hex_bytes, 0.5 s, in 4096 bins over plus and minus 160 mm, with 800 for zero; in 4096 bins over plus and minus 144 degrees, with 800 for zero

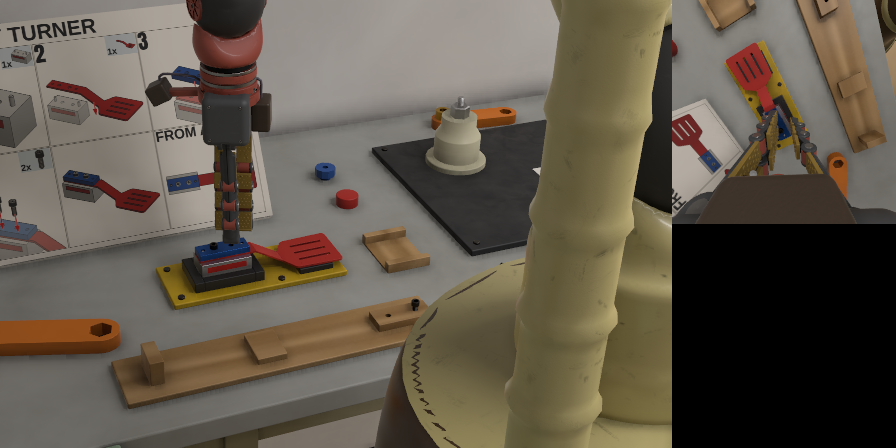R -104 682 1163, 1 100 0, -3 0 -100, 20. Camera 1594, 2 51 86, 100 -3 0

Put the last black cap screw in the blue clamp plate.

CC39A58087FE7F8550D9A
